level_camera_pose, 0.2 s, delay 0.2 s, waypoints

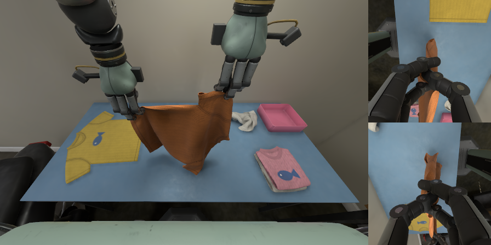R 108 179 272, -1 100 1, 0 1 -100, 0, tips 0 5 139, 23 -8 140, 0 17 149, -23 -9 140. L -150 255 269, 0 100 1, -1 -1 100, 0, tips 0 -4 140, 23 7 140, 0 -16 149, -23 6 141. Base. Head 0 49. Camera 602, 0 75 66, 100 0 0
R527545318499600501500501400000t500500500i500500500m500500500r500500500 L462564317500600501499499600000t500500500i500500500m500500500r500500500 B500500500 E500500

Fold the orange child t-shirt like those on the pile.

R527552326499600500500500400000t500514490m500473489 L462570325501600501500499600000t500485490m500525490r500502499 E501500
